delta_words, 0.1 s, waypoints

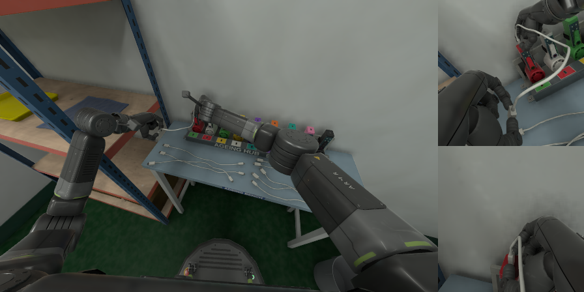R -117 433 616, -55 74 39, 33 -24 91, 5, tips 18 32 106, 18 62 108, 7 43 72, -10 41 62, -22 40 57. L -245 421 428, 24 96 14, -27 21 -94, 4, tips 17 -34 106, 20 -59 108, 6 -45 62, -10 -43 56, -22 -41 51. Base. Camera 580, 0 76 65, 100 0 0

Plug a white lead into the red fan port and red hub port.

R right 4 up 5 tipnear 3 tipright 3 open 7t499494501i499505500m499501502r500500502l500500502 L right 0 tipaway 0 close 4t503482489i502517489m500500500r500501500l501500501 B500500501
